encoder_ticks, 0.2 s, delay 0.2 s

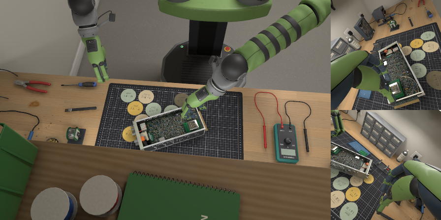R joints 56 20 47 110 -39 22 -3, 610 -395 225, 0 0 -100, 98 22 0, 32, tips 15 17 147, 23 65 144, 6 65 143. L joints 8 61 46 80 -56 41 -10, 705 -42 152, -3 6 -100, -50 86 6, 36, tips 15 -16 146, 23 -66 144, 6 -66 144. Torso joints 535. Camera 1134 -72 1027, -43 -9 -90, -11 99 -5
2688,2274,2582,3304,1605,2293,2013,32,15,17,147,23,65,144,6,65,143,2143,2743,2573,2960,1407,2518,1938,36,15,-16,146,23,-66,144,6,-66,144,535

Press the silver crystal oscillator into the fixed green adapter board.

2687,2275,2581,3302,1603,2293,2014,33,15,17,147,23,65,144,7,65,143,2144,2581,2502,3136,1368,2391,2189,37,15,-14,146,23,-67,144,6,-67,144,535
